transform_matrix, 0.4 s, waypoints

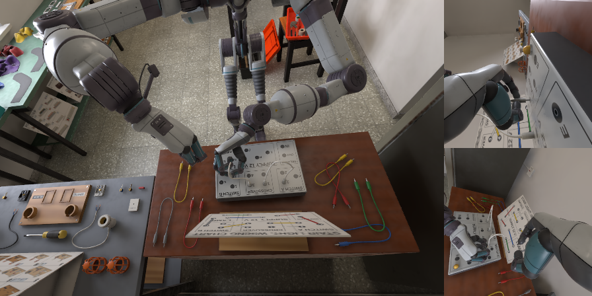R 762 -190 313, 1 0 -100, 64 76 1, 8, tips 24 38 133, 26 78 135, 8 54 93. L 747 -104 84, 88 -2 -48, -8 98 -19, 0, tips 23 -42 133, 29 -67 135, 9 -55 79. Base. Camera 1030 -27 799, -49 -12 -86, 3 99 -16
right matrix: -0.764 0.645 0.006 0.762 0.645 0.764 0.002 -0.190 -0.003 0.005 -1.000 0.313; gripper: 0.008; thumb: 0.024 0.038 0.133; index: 0.026 0.078 0.135; middle: 0.008 0.054 0.093
left matrix: -0.470 -0.081 0.879 0.747 -0.207 0.978 -0.020 -0.104 -0.858 -0.191 -0.477 0.084; gripper: 0.000; thumb: 0.023 -0.042 0.133; index: 0.029 -0.067 0.135; middle: 0.009 -0.055 0.079
base: 0.000 0.000 0.000

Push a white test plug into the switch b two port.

right matrix: -0.764 0.645 0.005 0.762 0.645 0.764 0.002 -0.190 -0.003 0.005 -1.000 0.312; thumb: 0.024 0.037 0.133
left matrix: -0.475 0.006 0.880 0.747 -0.212 0.970 -0.121 -0.102 -0.854 -0.244 -0.459 0.068; thumb: 0.026 -0.058 0.125; index: 0.030 -0.052 0.126
